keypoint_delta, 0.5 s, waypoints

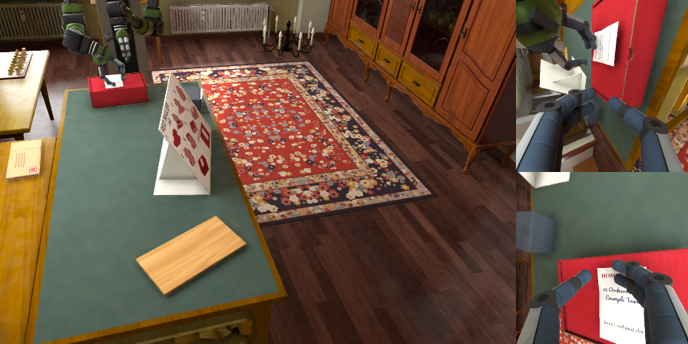R -576 832 1688, 47 86 -20, -86 39 -34, 30, tips 0 -23 145, 12 22 147, -12 25 148. L -574 796 1861, 31 50 -81, -15 86 48, 18, tips 0 18 146, 12 -17 147, -12 -17 146. Base. Camera 942, 4 61 79, 100 -6 0

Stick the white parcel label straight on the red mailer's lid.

R484499537508495503494503498t500501500i500500500m500516503 L500500499501497498499504503t500500500i500500500m500501500 B500500500
